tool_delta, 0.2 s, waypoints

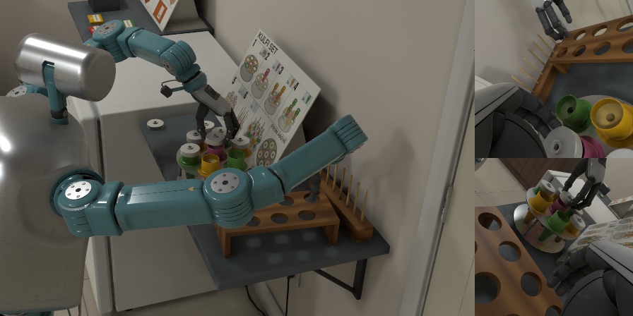R 184 923 1338, 0 100 0, -50 0 86, 48, tips 15 15 124, 21 78 125, 4 78 125. L -27 913 1552, -1 100 1, -96 -1 27, 43, tips 15 -17 124, 21 -75 125, 4 -76 125. Base. Camera 1055, 2 53 85, 100 -3 0

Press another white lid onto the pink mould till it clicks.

R500501500500499500499t500499500i500499500 L501499502501500498485t502478496i499514497m500508498 B500500500
